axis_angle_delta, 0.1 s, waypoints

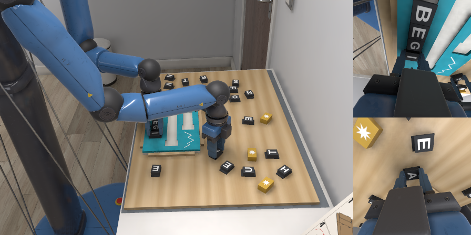R 524 -103 815, 0 0 -100, -63 -78 0, 34. L 316 -5 828, 0 -20 -98, 100 -1 0, 33. Base. Camera 443 -947 1590, -4 80 -60, 100 1 -6

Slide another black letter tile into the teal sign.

right position: 0.0 0.0 0.0; rotation: -0.35 -0.82 -0.46 0.4; gripper: 2.6
left position: 0.1 1.5 -0.3; rotation: 0.97 0.25 0.02 0.8; gripper: 2.6
base: 0.0 0.0 0.0
